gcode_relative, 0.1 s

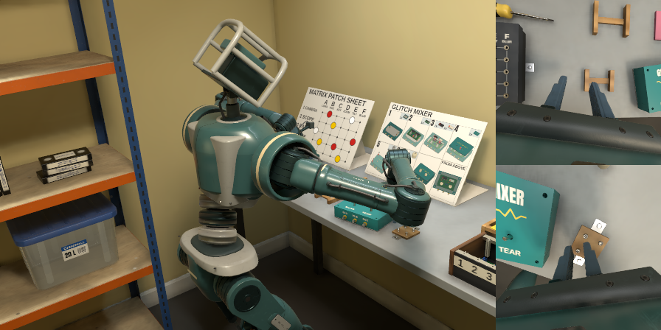R 444 -248 46, 9 2 -100, 64 -77 4, 19. L 422 154 112, 46 -8 -89, -16 -99 0, 40. Base. Camera -654 -1226 828, 47 80 -37, 84 -53 -9

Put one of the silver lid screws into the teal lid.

T1 G91 G1 X-0.1 Y-1.0 Z-1.3 A-0.1 B1.1 C2.8 S18.6
T2 G91 G1 X0.2 Y1.3 Z0.2 A0.0 B-0.1 C-0.2 S39.7
